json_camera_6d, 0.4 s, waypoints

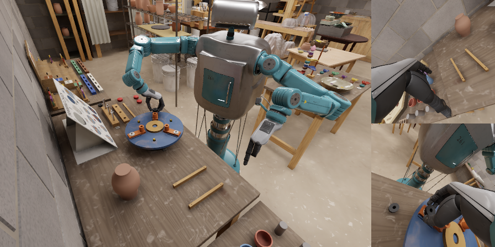R -171 -83 1062, -5 79 61, 99 -5 15, 26, tips 15 23 124, 24 63 126, 6 65 126. L 246 108 682, -3 79 62, 65 -45 61, 72, tips 15 12 123, 16 -106 124, 6 -44 74. Base. Camera 706, 3 -79 -61
{"right": {"position": [-0.171, -0.083, 1.062], "rotation": [-0.148, -0.611, 0.778, 0.988, -0.054, 0.146], "gripper": 0.026, "thumb": [0.015, 0.023, 0.124], "index": [0.024, 0.063, 0.126], "middle": [0.006, 0.065, 0.126]}, "left": {"position": [0.246, 0.108, 0.682], "rotation": [-0.756, -0.424, 0.499, 0.654, -0.448, 0.610], "gripper": 0.072, "thumb": [0.015, 0.012, 0.123], "index": [0.016, -0.106, 0.124], "middle": [0.006, -0.044, 0.074]}, "base": [0.000, 0.000, 0.000]}

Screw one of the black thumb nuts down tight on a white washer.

{"right": {"position": [-0.172, -0.083, 1.061], "rotation": [0.637, -0.448, 0.628, 0.770, 0.415, -0.485], "gripper": 0.006, "thumb": [0.018, 0.051, 0.116], "index": [0.022, 0.051, 0.121], "middle": [0.005, 0.051, 0.119]}, "left": {"position": [0.246, 0.108, 0.682], "rotation": [-0.748, -0.428, 0.508, 0.663, -0.444, 0.603], "gripper": 0.072, "thumb": [0.016, 0.011, 0.124], "index": [0.016, -0.105, 0.124], "middle": [0.006, -0.044, 0.075]}, "base": [0.001, 0.001, 0.001]}
